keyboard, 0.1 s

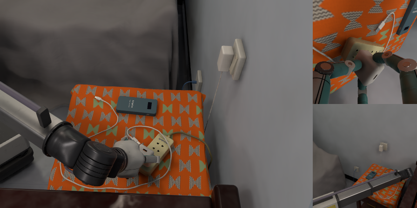R 8 750 486, 39 73 55, 43 -68 59, 33, tips 0 -15 141, 27 9 145, -29 10 146. Camera 1382, 5 74 67, 100 -6 0

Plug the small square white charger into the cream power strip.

> x15
